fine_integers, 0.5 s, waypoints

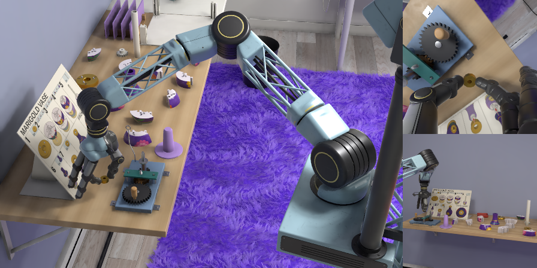R 783 97 95, -1 0 -100, 54 84 -1, 21, tips 0 -24 175, 30 104 173, 0 21 177, -30 100 175. Base. Camera -53 1368 1388, 29 -74 -60, -93 -36 0
78257,9725,9506,-8903,-30034,100,2131,0,-2394,17549,3034,10365,17290,0,2067,17743,-3034,10001,17454,0,0,0

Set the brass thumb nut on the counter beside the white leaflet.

82597,14951,3148,-8586,-30194,47,635,0,-1306,17187,3034,10357,17295,0,270,17044,-3034,9971,17470,0,-1,2
